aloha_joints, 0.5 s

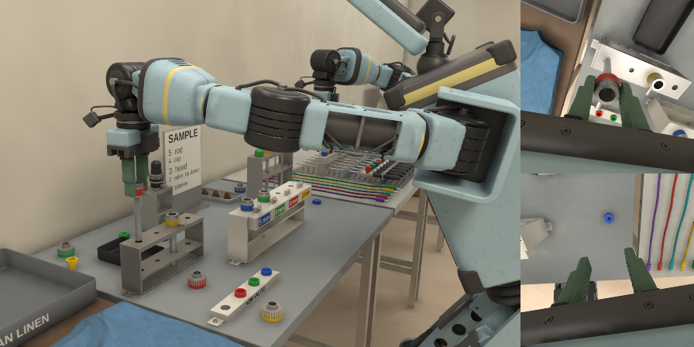R joints 135 64 -90 118 -75 100 -125, 423 -310 244, 0 0 -100, 0 -100 0, 44. L joints 126 37 -92 52 93 -98 14, 644 383 219, 0 0 -100, -1 -100 0, 31. Torso joints 405. Base. Camera 107 1190 501, 31 -91 -26, -94 -33 2
[2.207, 0.654, -1.601, 0.910, 1.630, -1.712, 0.252, 0.28, 2.353, 1.124, -1.574, 2.057, -1.313, 1.754, -2.184, 0.40, 0.405, 0.000, 0.000, 0.000]

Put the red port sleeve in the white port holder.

[2.311, 0.644, -1.551, 1.139, 1.692, -1.829, 0.506, 0.23, 2.356, 1.124, -1.573, 2.057, -1.312, 1.755, -2.184, 0.40, 0.404, 0.000, 0.000, 0.000]
